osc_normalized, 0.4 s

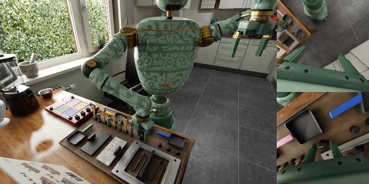R 406 -195 26, 0 0 -100, 78 63 0, 44. L 404 232 454, 0 0 -100, 0 100 0, 110. Base. Camera 925 -272 595, -87 9 -49, 11 99 0

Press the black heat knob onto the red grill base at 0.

[-0.003, 0.001, -0.005, 0.000, 0.000, 0.000, 0.93, 0.000, 0.000, 0.000, 0.000, 0.000, 0.000, -1.00, 0.000, 0.000, 0.000]
